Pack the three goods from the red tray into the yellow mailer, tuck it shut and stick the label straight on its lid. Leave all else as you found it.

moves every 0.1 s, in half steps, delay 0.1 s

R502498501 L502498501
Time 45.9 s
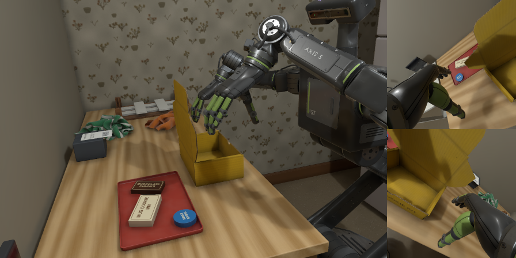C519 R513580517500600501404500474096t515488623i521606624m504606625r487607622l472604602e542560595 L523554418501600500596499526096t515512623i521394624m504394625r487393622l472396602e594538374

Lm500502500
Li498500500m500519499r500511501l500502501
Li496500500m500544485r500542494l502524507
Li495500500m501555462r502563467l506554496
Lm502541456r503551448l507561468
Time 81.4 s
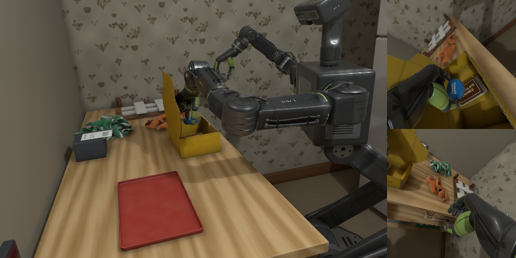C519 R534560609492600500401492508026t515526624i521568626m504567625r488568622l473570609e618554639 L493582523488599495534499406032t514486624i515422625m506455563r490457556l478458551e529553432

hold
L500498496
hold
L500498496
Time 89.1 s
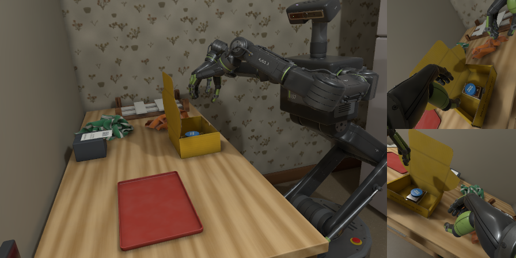C519 R508569572501594466405490469026t515526624i521568626m504567625r488568622l473570609e546559664 L508557514476597510591526466044t515482624i521422626m504423625r487423622l473427609e589546448

R510530394476506493500 L490430482523472513500t500498500i500505500m500501500r500505500l500499500e511478495
R507534395478504493500e449528440 L486428481523472513500t501494498i500504499m500502499r500505500l500502500e507476500
R497546402483504496500 L474430481523472513500t500497500i500504500m500504500
R488558413489502498500 L462436482523472513500t500497500m500505500
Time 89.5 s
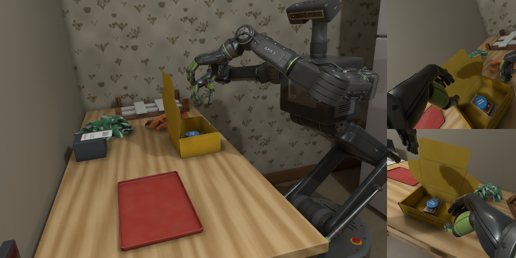C519 R509576551504588452404490473026t515526625i521568626m504567625r488568622l473570609e538564655 L505543511466592518592537488032t515476624i521429625m504428625r487430622l472428609e591543447

R490544443 L442450486520472513500t500502500i501500500m500499500
R495518478 L426462489518472512500t501491498i500505499m500502499
L412468495518476512500t500498500i500502500m500501500
L407472496515480510500t500491499i500506499m500504500
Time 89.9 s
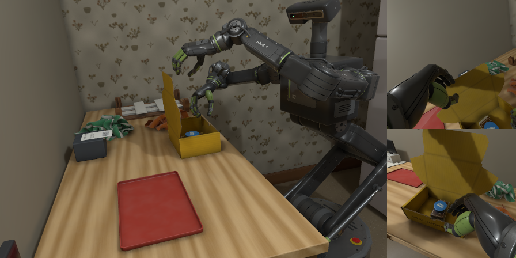C519 R507584541505586450404490474026t515526625i521568626m504567625r488568622l473570609e532570645 L487532508452584524588545515022t516470623i521434625m504432625r487432622l472430609e584539456

L434484495510486507500t501486496i500508498m500505499
L475492498t499503501i500498500m500500501
L499496497i500495501m500498501
Lt499511503
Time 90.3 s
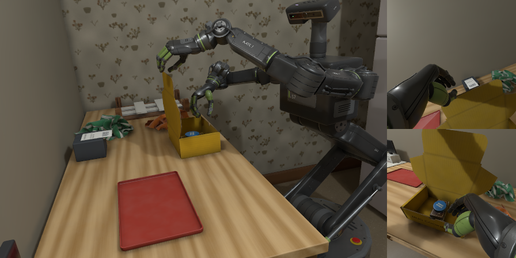C519 R507584542504586449404490474026t515526624i521568626m504567625r488568622l473570609e532570645 L478530508449582525586546523020t515469624i521435625m504434625r487432622l472430609e580539461

Lm500499500
hold
hold
R503498499 L503498502
hold
